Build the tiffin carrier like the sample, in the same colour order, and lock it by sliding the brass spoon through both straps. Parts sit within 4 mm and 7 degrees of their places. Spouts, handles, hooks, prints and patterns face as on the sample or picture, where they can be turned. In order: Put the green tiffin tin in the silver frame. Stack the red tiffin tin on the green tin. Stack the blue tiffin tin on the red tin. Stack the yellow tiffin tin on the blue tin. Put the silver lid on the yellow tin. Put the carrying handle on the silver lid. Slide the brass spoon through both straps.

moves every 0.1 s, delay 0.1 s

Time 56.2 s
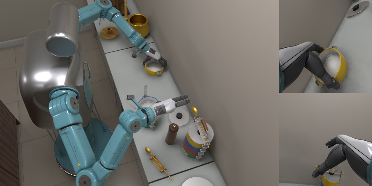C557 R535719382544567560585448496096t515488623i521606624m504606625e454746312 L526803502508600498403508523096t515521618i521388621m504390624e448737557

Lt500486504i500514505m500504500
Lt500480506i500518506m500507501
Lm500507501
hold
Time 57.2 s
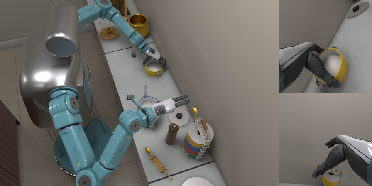C557 R535719382544567560585448496096t515488623i521606624m504606625e454746312 L526802502508600498403508523096t516519620i521389622m504392624e448736557

L499471487t498482504e506487499
L498466478e510487496
L497462470e515487491
L496461464e519487487
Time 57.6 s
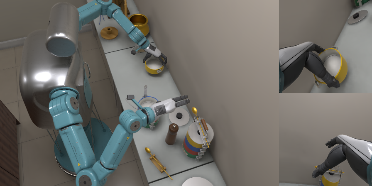C557 R535719383544567560585448496096t515488623i521606624m504606625e454746312 L526790496507600498403508522096t515518620i521389622m504391624e450731557

L496463462e522485484
L497464461e523483482
L496464462
L495463461500501500500
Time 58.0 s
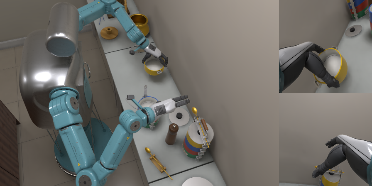C557 R535719383544567560585448496096t515488623i521606624m504606625e454746312 L524774481507600499403508522096t515518620i521389622m504391624e459724550

L496463461
L497464461
L496464461e520476469
L496465462
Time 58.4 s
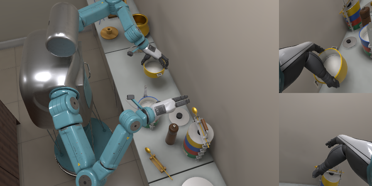C557 R535719382544567560585448496096t515488623i521606624m504606625e454746312 L522758464507600499403507523096t515518620i521389622m504391624e469717539

L496465463t499484504m501508501
L496470462
L496474462
L495479462
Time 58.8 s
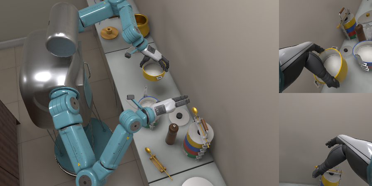C557 R535719383544567560585448496096t515488623i521606624m504606625e454746312 L520744447507600499403507523096t515519620i522389622m504391624e475707525

L495484462e507485466
L494492463
L494498464
L494504462500501500500
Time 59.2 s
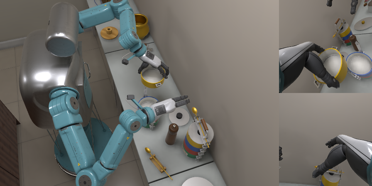C557 R535719382544567560585448496096t515488623i521606624m504606625e454746312 L517737431507600499403507523096t515519620i522389622m504391624e479701509

L493508460e502495463
L493508466e499488470
L495505476499500499500e498491479
L498502489
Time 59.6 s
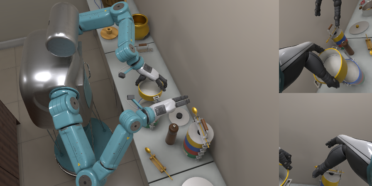C557 R535719382544567560585448496096t515488623i521606624m504606625e454746312 L514740415507600499403507524096t515519620i522389622m504391624e479699495

L500501497
hold
hold
L500500500498503500500e501500505
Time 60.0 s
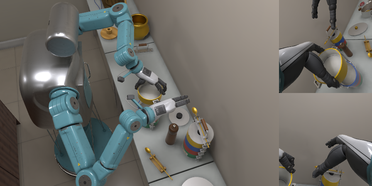C557 R535719383544567560585448496096t515488623i521606624m504606625e454746312 L514740412508600498403508524096t515519620i522389622m504391624e479698492

L500501501496505501500e500499510
L501503502495506501500
L501507501495505501500
L500518500497503500500
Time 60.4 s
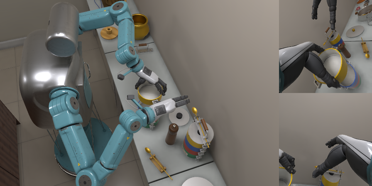C557 R535719382544567560585448496096t515488623i521606624m504606625e454746312 L514741412507600493405508529096t515519620i522389622m504391624e479699496

L500526500
L499525500
L500521500
L500520500
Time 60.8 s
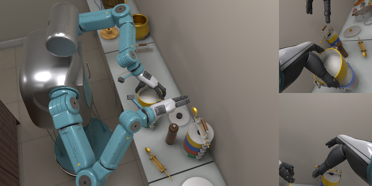C557 R535719382544567560585448496096t515488623i521606624m504606625e454746312 L514750412506599490406509531096t515519620i522389622m504391624e481705498

L500523500e502510499
L499526500e502511499
L499527500e502514499
L500520500e501511500
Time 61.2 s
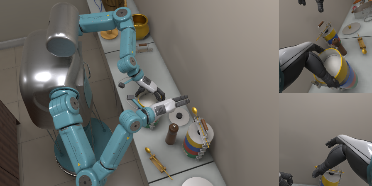C557 R535719382544567560585448496096t515488623i521606624m504606625e454746312 L514760412506599490405509531096t515519620i522389622m504391624e482710498

L500513500t498488503i498511504m501506501e501507499
L500507500t500496501i499504502m500502500e500502501
Lt500501500i500499500m500499500e500501500
Lt500502499i500499500m500499499
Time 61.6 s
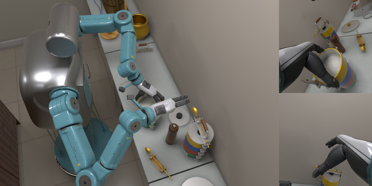C557 R535719382544567560585448496096t515488623i521606624m504606625e454746312 L514767412506599490405509531096t515519620i521388622m504390624e482713497

Lt500502498i500499499m500499499
Lt500502498i500498499m500498498
Lt500504497i500493495m500494495
Lt498504497i500495496m500494496
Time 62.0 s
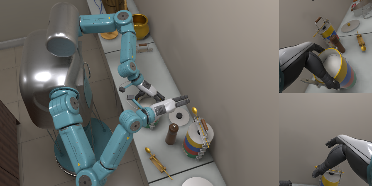C557 R535719382544567560585448496096t515488623i521606624m504606625e454746312 L514767412506599490405509531096t515521618i522386621m504388623e482713497

Lt500501500i500498498m500496498
Lt502499501i500501500m500499500
hold
Lt500499500
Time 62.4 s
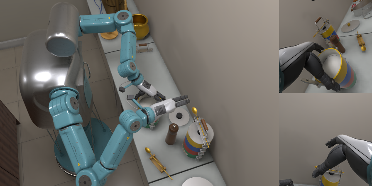C557 R535719382544567560585448496096t515488623i521606624m504606625e454746312 L514767412506599490406509531096t515524617i522382617m504383619e482713497

hold
hold
L500494500t500506497i500495496m500494496
L500486500t499505497i500494495m500494495
L500475500t499504497m500495496
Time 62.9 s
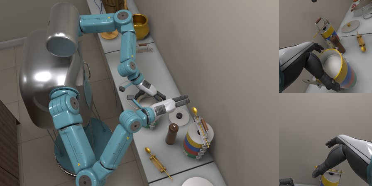C557 R535719382544567560585448496096t515488623i521606624m504606625e454746312 L514765412506599490406509531096t515527615i522381616m504380617e482713497

L500466500t500502498
L500462500
L500463500e496479499
L500472500e496482500
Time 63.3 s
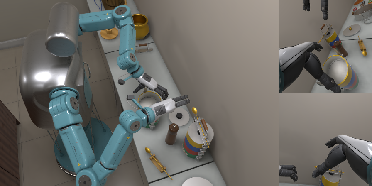C557 R535719382544567560585448496096t515488623i521606624m504606625e454746312 L514751412506599490405509531096t515530613i522377613m504377614e481706498

L500481500
L500491500
hold
hold
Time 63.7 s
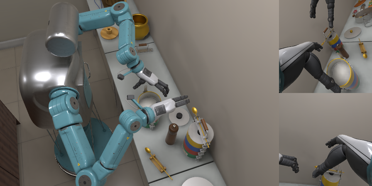C557 R535719382544567560585448496096t515488623i521606624m504606625e454746312 L514744412506599490405509531096t515530613i522377613m504377614e480701498

hold
L500500500t501499501i499502502m500507502
Lt503494505i496508506m500537503
Lt499488508i495511508m501567484
Lt498485508i495513508m502565465
Lt501489506i497511506m502539460
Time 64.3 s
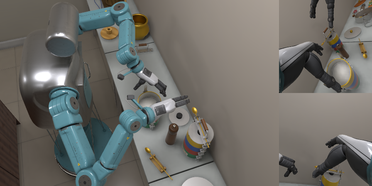C557 R535719382544567560585448496096t515488623i521606624m504606625e454746312 L514744412506599490406509531096t516524617i518383618m504418615e480701498

hold
Lt501497501
Lt499499500m500501497
hold
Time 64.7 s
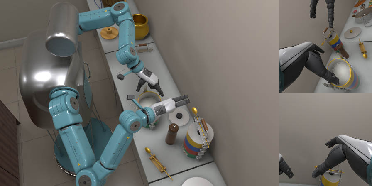C557 R535719382544567560585448496096t515488623i521606624m504606625e454746312 L514744412506599490406509531072t517512623i515394624m506456576e480701498

Lm500500499
hold
L502500500t500491502i500508502
L509501501499500501500t500485502i500514502
L517502501496499501500t500484501i500515501
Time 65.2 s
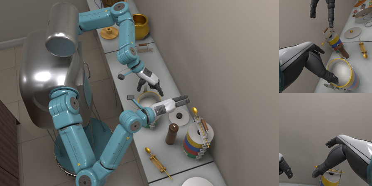C557 R535719382544567560585448496096t515488623i521606624m504606625e454746312 L514744412506599490406509531064t516507624i515399625m506457574e480701498

L529502502493496501500t500488500i500511500
L538504503490494502500t499489500i500510500
L541506503489494502500t499493500i500511500
L538509504489495502500t500494500i500504500e503516501
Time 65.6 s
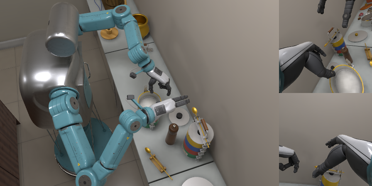C557 R535719382544567560585448496096t515488623i521606624m504606625e454746312 L528745412504598479403509525039t515491625i515416626m506457574e481706499

L532513505490495501500i500504500e502515503
L527517506491495501500t500497500
L524523507490495501500t500501500i500501500
L521529507490494502500t500495499i500506499m500500499
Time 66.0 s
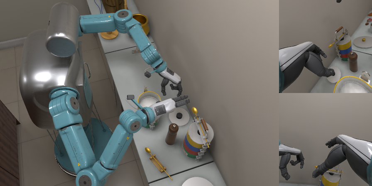C557 R535719382544567560585448496096t515488623i521606624m504606625e454746312 L541751413503594465402509516032t515486625i515421626m506457574e482713499

L518534509490494502500t500498500i500501500m500500499
L515538510489494502500t500495500i500504500
L514544512487493502500t500501500i500498500m500500501e496534511
L513549512486493502500t500501500e494537510
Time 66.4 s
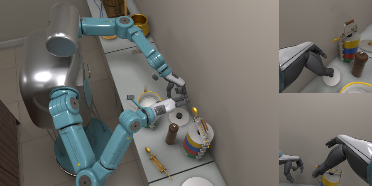C557 R535719382544567560585448496096t515488623i521606624m504606625e454746312 L549767417504587451400507506027t515483624i515425625m506457574e482726502

L512552513485492502500e491540507
L511553512485492503500e489541503
L510549510486493503500e489537498
L509543508489494502500e490530493
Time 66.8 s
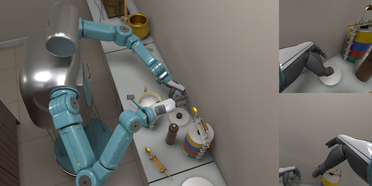C557 R535719383544567560585448496096t515488623i521606624m504606625e454746312 L554789421506575434400503493029t515484624i515422625m506457575e478743505

L506530504492495501500
L503518500495497501500
L502509499
L501503500499499500500
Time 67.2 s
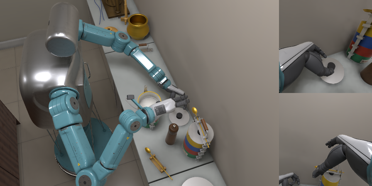C557 R535719382544567560585448496096t515488623i521606624m504606625e454746312 L556800422509567426401499487029t515484624i515422625m506457575e475752502

L500500500
hold
hold
L500501499
L501505497
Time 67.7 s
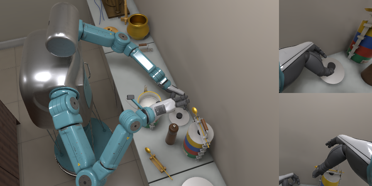C557 R535719382544567560585448496096t515488623i521606624m504606625e454746312 L557800422509567426401499487029t515484624i515422625m506457575e475753502

L502509493
L502514490501500499500
L503517489
L502514490
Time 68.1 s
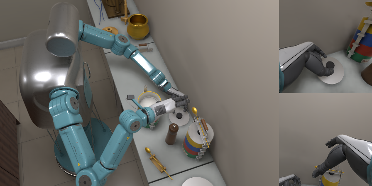C557 R535719382544567560585448496096t515488623i521606624m504606625e454746312 L557804420510567426401500487029t515484624i515422625m506457575e474754497

L502509493
L501506496500500500500
hold
hold
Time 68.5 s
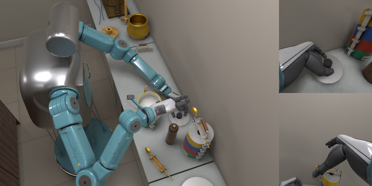C557 R535719382544567560585448496096t515488623i521606624m504606625e454746312 L558808416510567427401500487029t515484624i515422625m506457575e474755490

Lt500497500i500502500
Lt500495500i500505500
Lt500495500
Lt500496500i500505500
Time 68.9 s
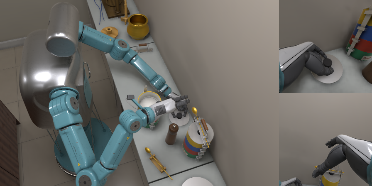C557 R535719382544567560585448496096t515488623i521606624m504606625e454746312 L558808416510567427401500487025t515481624i515426625m506457575e474755490

Lt500496500i500504500
Lt500496500i500504500
Lt500496500i500504500
Lt500496500i500505500
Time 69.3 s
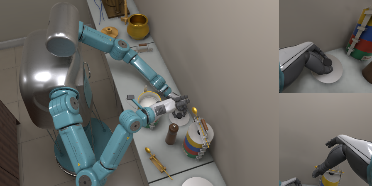C557 R535719382544567560585448496096t515488623i521606624m504606625e454746312 L558808416510567427401500487018t515476624i515430625m506457575e474755490

Lt500498499i500503499m500500499
Lt500492498i501508498m500500497
Lt501486496i502513496
Lt501485496i502514496m500500497
Lt501485496m500500497
Lm500500497
Lm500500497
Lm500500497
hold
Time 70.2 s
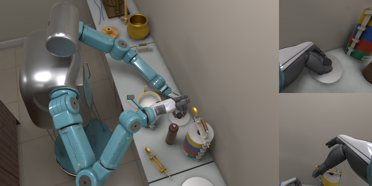C557 R535719382544567560585448496096t515488623i521606624m504606625e454746312 L558809416510567427401500487015t515474624i516432625m506456568e474755490

L500498500m500500497
L500492500
L499485502m500500497
L495478507
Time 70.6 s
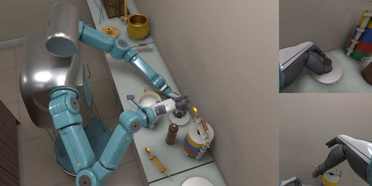C557 R535719382544567560585448496096t515488623i521606624m504606625e454746312 L558806416510567427401500487015t515474624i516432625m506456565e474754491

L490473514e501495537
L484467522t502486497m500499499
L479463528500501500500
L477462530
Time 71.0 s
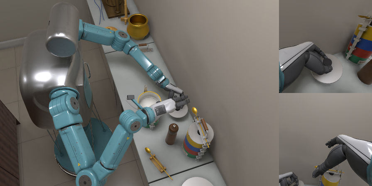C557 R535719382544567560585448496096t515488623i521606624m504606625e454746312 L553794424510567427401501487016t515475624i516432625m506456563e474753505

L477462529
L477461528e492480541
L477460527500502501500
L477458524
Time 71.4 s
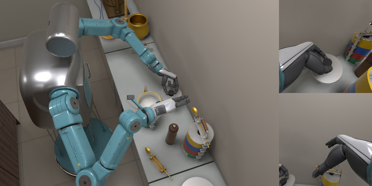C557 R535719382544567560585448496096t515488623i521606624m504606625e454746312 L543777436510567427401501487016t515475624i516432625m506455563e471747525

L477457522
L477456519
L477455517e490474523
L478456515500502500500e490473521
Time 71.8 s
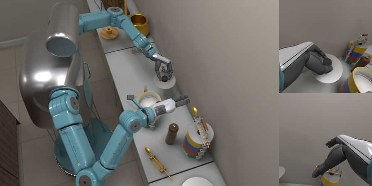C557 R535719382544567560585448496096t515488623i521606624m504606625e454746312 L533758446509567427401501488016t515475624i516432625m506455563e467738539

L480458513e491475517
L484467510e493481512
L489477506e495487508
L495489503
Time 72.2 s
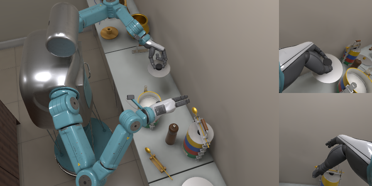C557 R535719383544567560585448496096t515488623i521606624m504606625e454746312 L525742451509567427401501489016t515475624i516432625m506455563e463728546

L499497501
hold
hold
B500499500
B497492500
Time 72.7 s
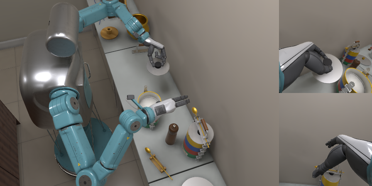C557 R535719382544567560585448496096t515488623i521606624m504606625e454746312 L525740452508567427401501489016t515475624i516432625m506455563e462726547

B491480500
B485466500
L498499496500500500500 B480456500
B478451500
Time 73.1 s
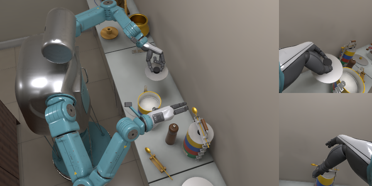C557 R532719371544567560585448496096t515488623i521606624m504606625e452746303 L522741440508567426401501490016t515475624i516432625m506455563e460726538

L500500500 B478450499
B480453499
B483462500
B488474500
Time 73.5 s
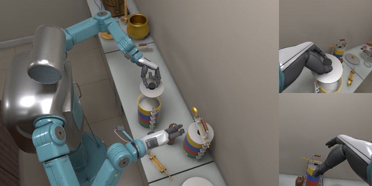C557 R525719347544567560585448495096t515488623i521606624m504606625e445746280 L515740416508567426401500490016t515475624i516432625m506455563e454727515

B495488500
hold
hold
hold
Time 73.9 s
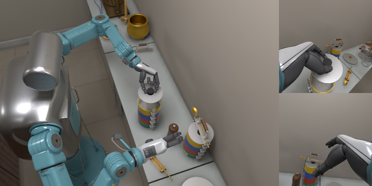C557 R524719343544567560585448496096t515488623i521606624m504606625e443746272 L514741412508567426401500490016t515475624i516432625m506455563e451727507

hold
hold
hold
hold
hold
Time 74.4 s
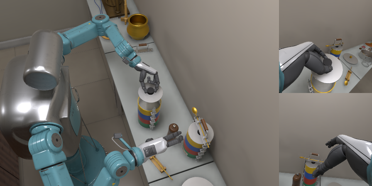C557 R524719343544567560585448496096t515488623i521606624m504606625e443746273 L514741412508567426401500490016t515475624i516432625m506455563e452727508

L499508501
L499518503
L500526503499500501500
L500530502
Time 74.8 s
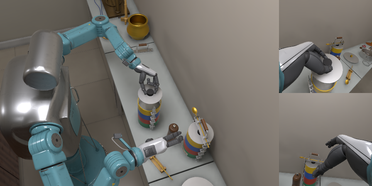C557 R524719343544567560585448496096t515488623i521606624m504606625e443746273 L514746413508567426401500490016t515475624i516432625m506455563e451729508

L500532501
L499530501
L500523500
L500515500t501489498i501511498e498505500
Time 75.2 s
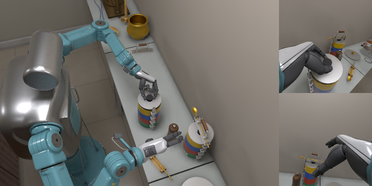C557 R524719343544567560585448496096t515488623i521606624m504606625e443746273 L514759413507567426401500490016t515475624i516432625m506455563e448737509

L500507500t500496499i500504499
Lt500501500i500499500
Lt500501500i500499500
Lt500502500i500498500
Lt500502500i500498500
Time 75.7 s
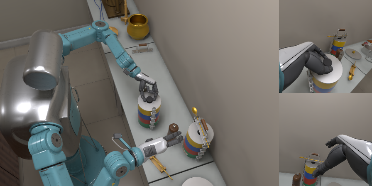C557 R524719343544567560585448495096t515488623i521606624m504606625e443746273 L514761413507567426401500490020t515477624i515430625m506455563e448738509

Lt500502500
Lt500502500m500501502
Li500499500m500501506
Li500499500m500501508
Lt500501500i500499500m500501507
Li500499500m500500505
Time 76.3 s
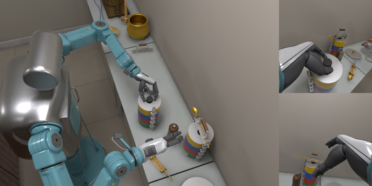C557 R524719343544567560585448495096t515488623i521606624m504606625e443746273 L514761413507567426401500490022t515479624i515428625m506457570e448738509

Lm500499503
L500499500t500503500i500497500m500499502
L500493501
L499483503
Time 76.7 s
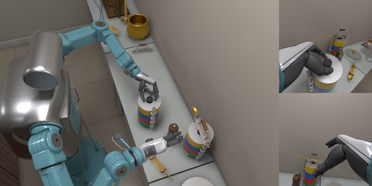C557 R524719343544567560585448495096t515488623i521606624m504606625e443746273 L514761413507567426401499490025t515481624i515425625m506456574e448738509

L499472505
L499465505
L499469505
L500478503
